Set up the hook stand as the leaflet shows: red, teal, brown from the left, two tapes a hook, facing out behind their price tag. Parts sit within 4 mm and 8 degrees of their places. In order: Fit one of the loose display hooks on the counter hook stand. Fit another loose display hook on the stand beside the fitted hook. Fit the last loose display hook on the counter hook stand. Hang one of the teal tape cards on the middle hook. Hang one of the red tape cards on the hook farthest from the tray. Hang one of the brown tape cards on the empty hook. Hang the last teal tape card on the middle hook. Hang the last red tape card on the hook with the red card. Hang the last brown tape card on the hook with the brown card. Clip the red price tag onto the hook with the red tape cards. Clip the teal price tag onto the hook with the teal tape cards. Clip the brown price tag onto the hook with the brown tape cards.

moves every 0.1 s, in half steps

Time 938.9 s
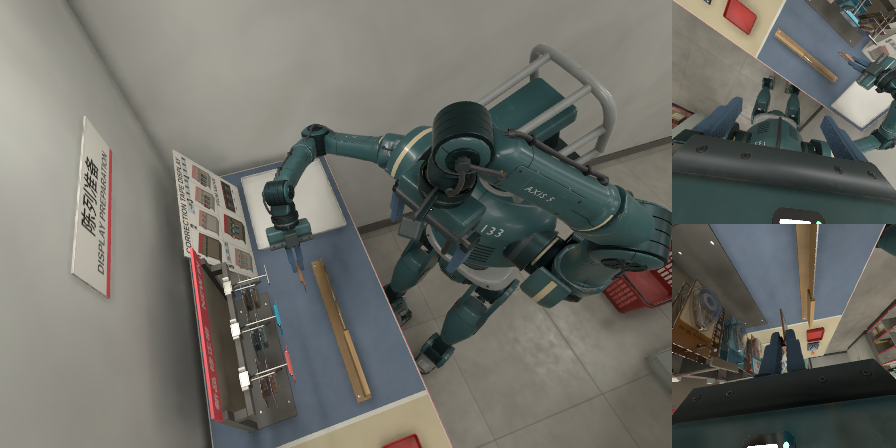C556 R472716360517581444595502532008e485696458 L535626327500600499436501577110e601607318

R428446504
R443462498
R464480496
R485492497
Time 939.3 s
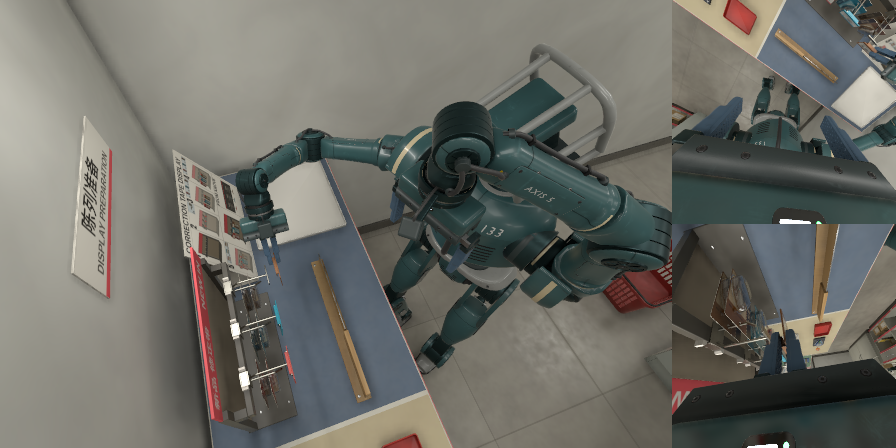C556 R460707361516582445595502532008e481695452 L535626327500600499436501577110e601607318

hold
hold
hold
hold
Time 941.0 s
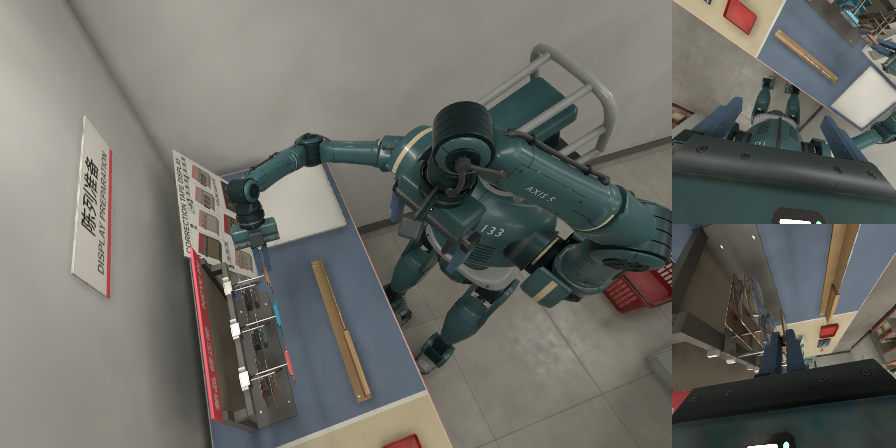C556 R454713358515581444595503531008e481696449 L535626327500600499436501577110e601607318

hold
hold
hold
hold
hold
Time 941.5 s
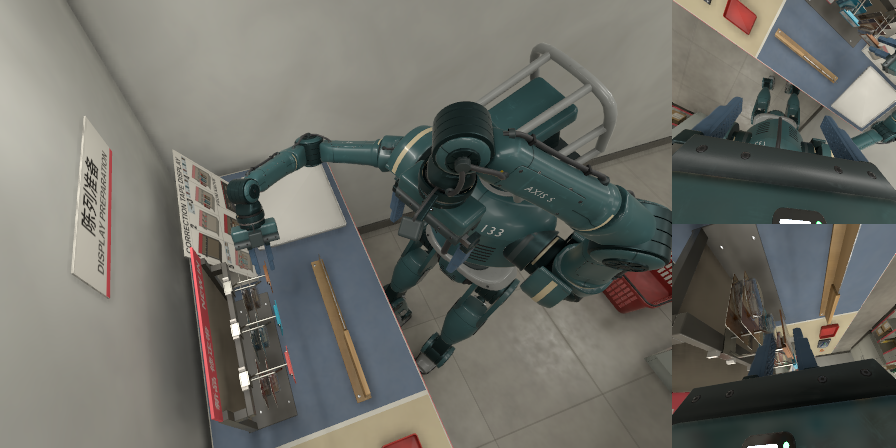C556 R454713358515581444595503531026e481696449 L535626327500600499436501577110e601607318

R502488499
R505468502
R527456509
R560462521
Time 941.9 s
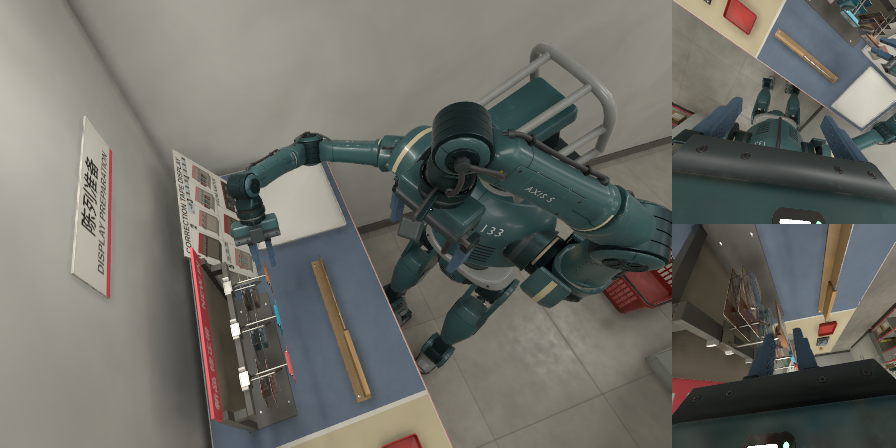C556 R456708358516581444595503531026e481694449 L535626327500600499436501577110e601607318

R585468530
R593474533
R582480528
R562486520
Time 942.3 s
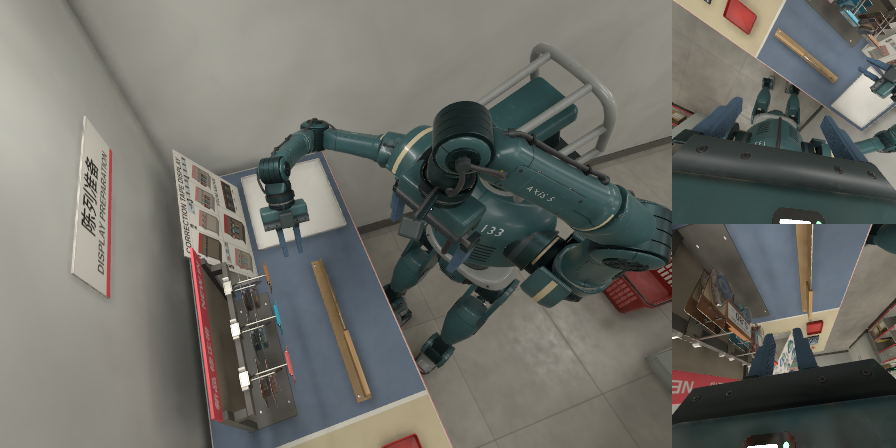C556 R475702365515582444595504531026e485691460 L535626327500600499436501577110e601607318

R538490512
hold
R503500501
hold
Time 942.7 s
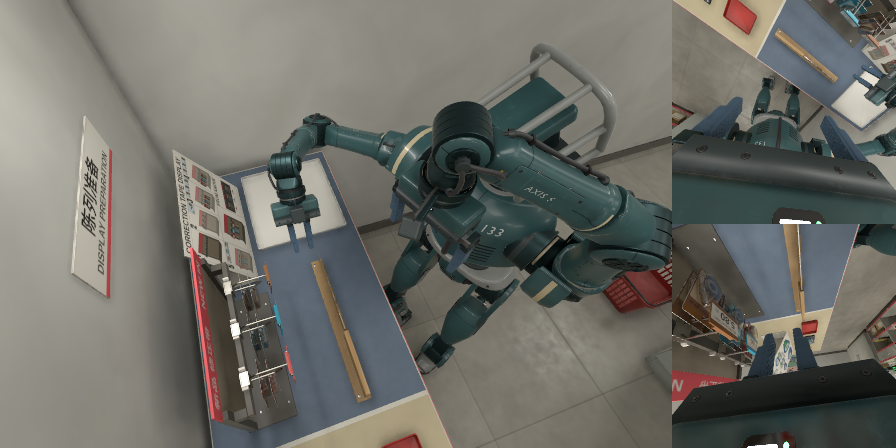C556 R480701366515582444595503531026e486690463 L535626327500600499436501577110e601607318

hold
hold
hold
hold
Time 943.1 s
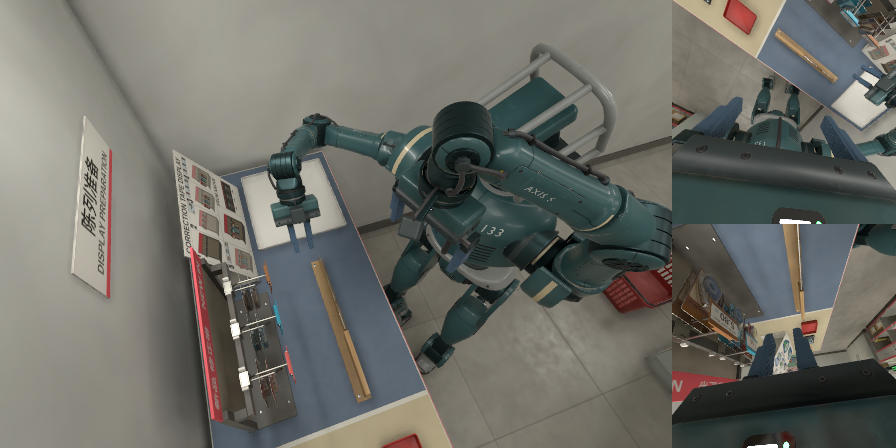C556 R480701366516582444595503531026e486690463 L535626327500600499436501577110e601607318

hold
hold
hold
hold
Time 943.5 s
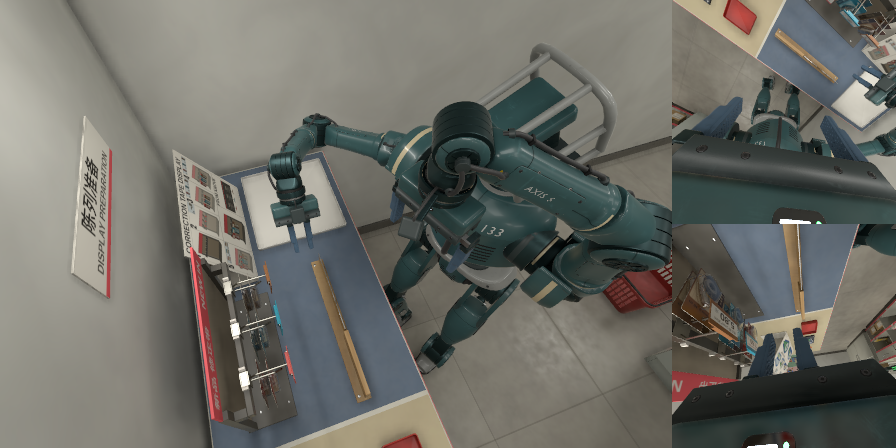C556 R480701366516582444595503531026e486690463 L535626327500600499436501577110e601607318

done
